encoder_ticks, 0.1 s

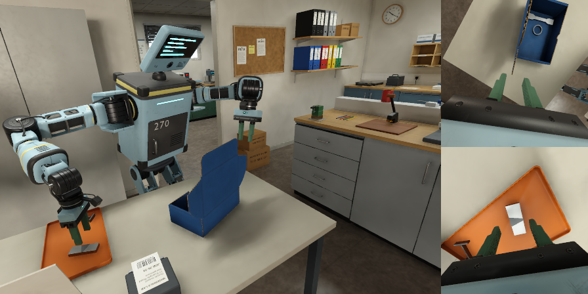R joints 111 100 -116 107 82 -68 -39, 293 -571 74, 0 0 -100, 74 -67 0, 61. L joints 112 16 -83 72 98 -87 -31, 564 33 293, 2 -24 -97, -100 -6 -1, 35. Torso joints 475. Base. Camera 1082 -746 607, -61 71 -35, 77 63 -5
3306,3183,724,3265,2983,1273,1605,61,3320,2233,1103,2862,3165,1058,1700,35,475,0,0,2048

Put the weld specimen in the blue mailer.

3300,3187,726,3252,2984,1274,1578,61,3321,2233,1103,2862,3165,1058,1700,35,475,0,0,2048
